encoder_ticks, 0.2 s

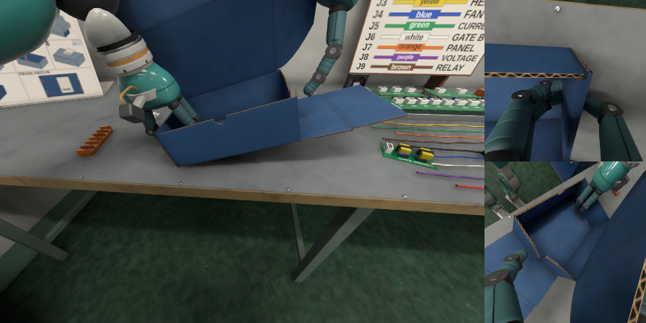R joints 78 51 -52 92 99 -76 0, 504 -64 965, -3 50 -87, 60 70 38, 118, tips 0 -67 145, 12 68 145, -12 67 146. L joints 50 39 -36 105 54 -93 -36, 478 127 826, 16 -19 -97, 1 98 -19, 3, tips 0 12 144, 12 -8 144, -12 -8 144. Torso joints 467. Base. Head 0 42. Camera 190 0 1022, 74 0 -67, 0 -100 0
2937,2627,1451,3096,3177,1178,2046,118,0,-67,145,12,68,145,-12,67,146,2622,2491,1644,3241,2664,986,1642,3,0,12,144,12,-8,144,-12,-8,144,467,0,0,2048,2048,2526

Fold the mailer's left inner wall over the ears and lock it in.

2921,2635,1456,3093,3193,1179,2066,117,0,-69,145,12,59,148,-12,68,146,2624,2489,1642,3238,2662,988,1642,0,0,-10,132,12,7,137,-12,6,137,466,0,0,2048,2049,2526
